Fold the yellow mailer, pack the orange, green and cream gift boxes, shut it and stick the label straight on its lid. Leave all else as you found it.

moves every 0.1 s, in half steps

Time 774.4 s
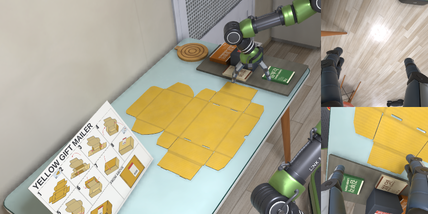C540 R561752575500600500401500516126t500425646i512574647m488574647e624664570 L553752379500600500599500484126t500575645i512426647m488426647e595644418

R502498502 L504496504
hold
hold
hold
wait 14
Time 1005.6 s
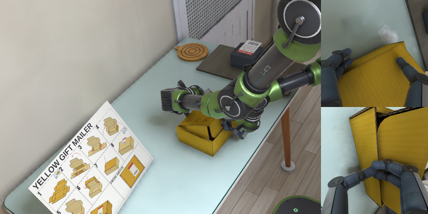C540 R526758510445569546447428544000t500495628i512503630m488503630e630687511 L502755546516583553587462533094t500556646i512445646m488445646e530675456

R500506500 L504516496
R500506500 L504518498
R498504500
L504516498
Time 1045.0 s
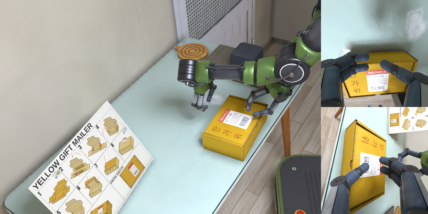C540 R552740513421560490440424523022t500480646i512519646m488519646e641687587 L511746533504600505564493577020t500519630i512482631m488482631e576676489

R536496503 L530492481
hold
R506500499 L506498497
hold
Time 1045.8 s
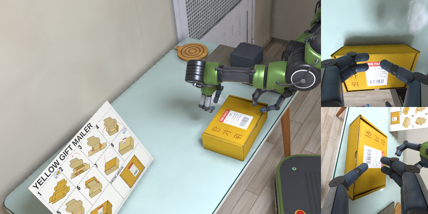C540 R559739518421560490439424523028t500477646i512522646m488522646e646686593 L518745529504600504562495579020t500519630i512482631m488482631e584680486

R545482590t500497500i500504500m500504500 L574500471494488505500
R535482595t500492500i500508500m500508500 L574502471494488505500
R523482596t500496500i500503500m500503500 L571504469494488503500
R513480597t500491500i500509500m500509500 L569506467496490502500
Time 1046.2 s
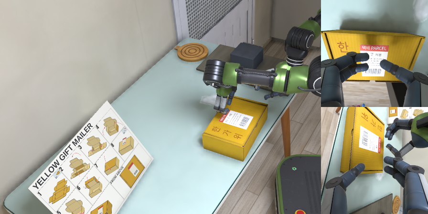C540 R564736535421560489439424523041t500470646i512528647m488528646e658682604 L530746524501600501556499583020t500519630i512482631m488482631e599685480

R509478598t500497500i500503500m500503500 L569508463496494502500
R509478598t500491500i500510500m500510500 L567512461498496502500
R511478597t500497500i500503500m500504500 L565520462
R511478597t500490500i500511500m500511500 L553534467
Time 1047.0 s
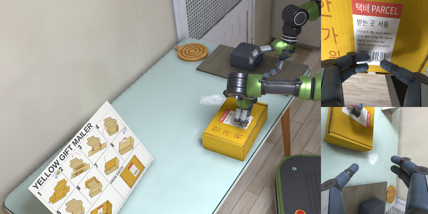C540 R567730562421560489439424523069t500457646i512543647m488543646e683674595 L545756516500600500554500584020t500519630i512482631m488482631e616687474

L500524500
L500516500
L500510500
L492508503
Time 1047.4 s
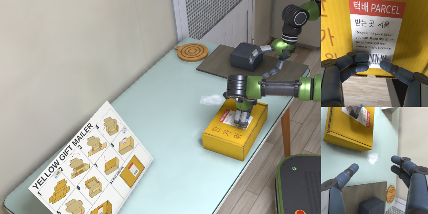C540 R567730562421560490440424523069t500457646i512543647m488543646e683674595 L545757516500600500554500584019t500518628i512482630m488482631e616687474

L483506510
L471506517
L466506521t500502502
L464506522t500503503
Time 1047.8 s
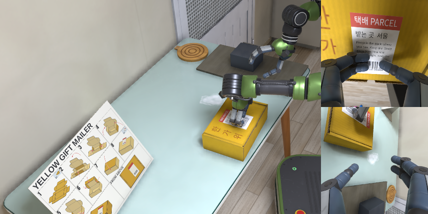C540 R567730562421560490440424523069t500457646i512543647m488543646e683674595 L541758518500600500554500584018t500517628i512483630m488482630e612687476

L466506521i500499501
L464506522t500504504
R500500500 L466508523
L464508524t500505504
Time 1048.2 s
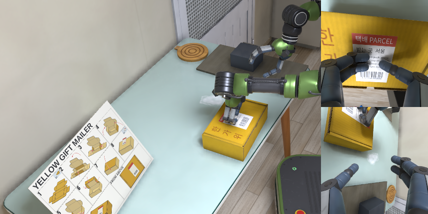C540 R567730562421560490440424523069t500457646i512543647m488543646e683674595 L535757522500600501554500584018t500517628i512483630m488482631e605686478

L466508521t500505504i500499501
L468510519t500506504i500498501
L471510517t500506505
L481510512
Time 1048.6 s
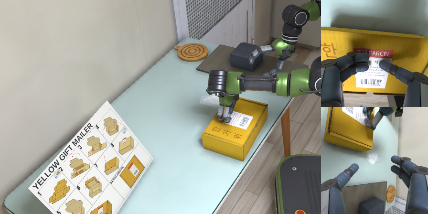C540 R567730562421560490440424523069t500457646i512543647m488543646e683674595 L530757525500600501554500584018t500517628i512482630m488482631e600685480

L489508507t500507505
L494500503i500499501
L498488502
L498478500t500507505
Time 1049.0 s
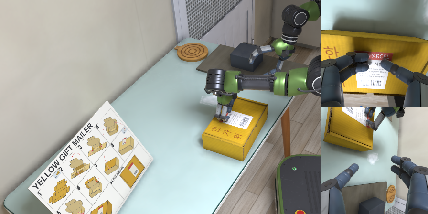C540 R567730562421560490439424523069t500457646i512543647m488543646e683674595 L529756526500600501554500584023t500522632i512481631m488482631e598685481

L502472500t500505503i500501500
L502476500t500498498i500501499
Lt500495496
hold
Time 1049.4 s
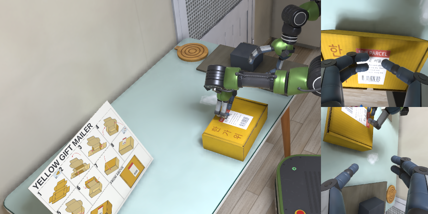C540 R567730562421560490439424523069t500457646i512543647m488543646e683674595 L529753526500600500554500584022t500521631i512482631m488482631e599685481

L502498498
hold
L500494496t500504500i500496500m500496500
L488474477t500504500
L474450456500500502500m500496500
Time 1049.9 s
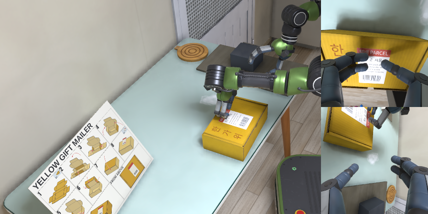C540 R566730562421560490439424523069t500457646i512543647m488543646e683674595 L528751525500600500554500584025t500522630i512480630m488480631e599685481

L458442436503498506500t500506500i500494500m500493500
L451450424507498509500t500503500i500496500m500496500
L444464417509498513500t500508500i500491500m500491500
L440474415509500515500t500503500i500496500m500497500
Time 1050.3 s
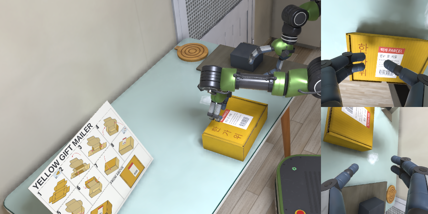C540 R567730562421560490439424523069t500457646i512543647m488543646e683674595 L520743513495600504553500585036t500527630i512474631m488474631e597685478

L437478414510500517500t500510505i500490505m500490505
L437480414510500519500t500503500i500497500m500497500
L437480414510500519500t500510510i500490510m500489510
L442482419510500517500i500492508
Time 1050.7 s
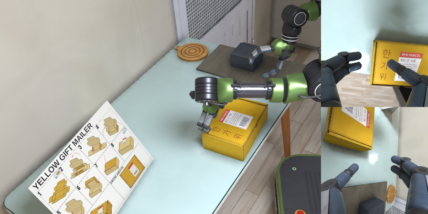C540 R566730562421560490439424523069t500457646i512543647m488543646e683674595 L509739499485598510553500585051t500535633i512467634m488467634e594684474

L460486444507500513500t500507508i500493508m500493508
L479492470
hold
L502498500498500500500
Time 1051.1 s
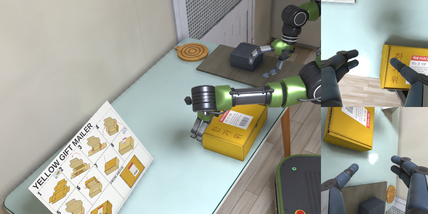C540 R566730562421560490439424523069t500457646i512543647m488543646e683674595 L503738492479597514553500585065t500542641i512459642m488459642e591683472

hold
hold
hold
hold
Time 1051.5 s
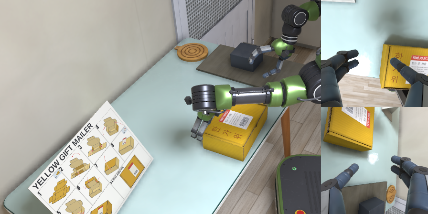C540 R567730562421560490439424523069t500457646i512543647m488543646e683674595 L503738492480597513553500585065t500542641i512459642m488459642e591683472

hold
hold
hold
hold
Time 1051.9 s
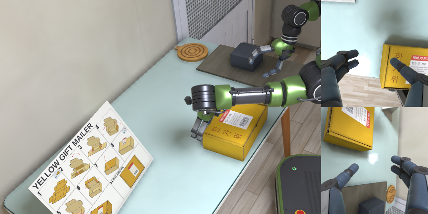C540 R567730562421560490439424523069t500457646i512543647m488543646e683674595 L503738492480597513553500585065t500542641i512459642m488459642e591683472

hold
hold
hold
hold
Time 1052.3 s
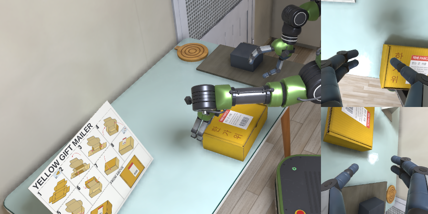C540 R567730562421560490439424523069t500457646i512543647m488543646e683674595 L503738492480597513553500585065t500542641i512459642m488459642e591683472

done
